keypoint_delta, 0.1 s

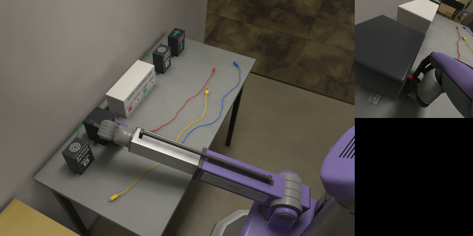R -290 1122 855, -33 94 8, 47 9 88, 0, tips 17 37 104, 19 56 103, 7 32 70, -8 29 64, -17 31 57. Base. Camera 1156, 0 76 65, 100 0 0

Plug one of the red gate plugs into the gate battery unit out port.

R493501503500500500500500500t504522484i504482486m500500501r500500499l501500501 B500500500
